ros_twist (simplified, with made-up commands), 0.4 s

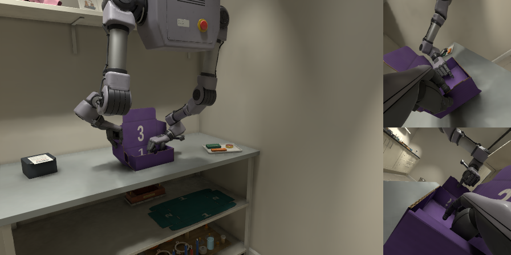R 277 -5 26, -2 44 -90, -5 90 44, 13, tips 15 27 124, 22 67 125, 5 43 74, -11 40 66, -27 37 59. L 269 183 122, 0 -14 -99, -7 99 -14, 0, tips 15 -41 123, 21 -53 125, 5 -45 63, -12 -43 56, -28 -40 51. Base. Camera -894 579 461, 79 -57 -21, -58 -81 0

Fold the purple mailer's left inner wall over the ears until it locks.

right_twist: {linear: {x: 0.000, y: 0.000, z: 0.000}, angular: {x: 0.00, y: 0.00, z: 0.00}}
right_gripper: {position: 0.040}
right_thumb: {thumb_x: 0.000, thumb_y: 0.000, thumb_z: 0.000}
right_index: {index_x: 0.000, index_y: 0.000, index_z: 0.000}
right_middle: {middle_x: 0.000, middle_y: 0.000, middle_z: 0.000}
right_ring: {ring_x: 0.000, ring_y: 0.000, ring_z: 0.000}
right_little: {little_x: 0.000, little_y: 0.000, little_z: 0.000}
left_twist: {linear: {x: -0.001, y: 0.014, z: 0.012}, angular: {x: 0.00, y: 0.00, z: 0.00}}
left_gripper: {position: 0.000}
left_thumb: {thumb_x: -0.005, thumb_y: 0.037, thumb_z: 0.013}
left_index: {index_x: 0.003, index_y: -0.043, index_z: 0.019}
left_middle: {middle_x: 0.000, middle_y: 0.000, middle_z: 0.000}
left_ring: {ring_x: 0.000, ring_y: 0.000, ring_z: 0.000}
left_little: {little_x: 0.000, little_y: 0.000, little_z: 0.000}
cmd_vel: {linear: {x: 0.000, y: 0.000}, angular: {z: 0.000}}
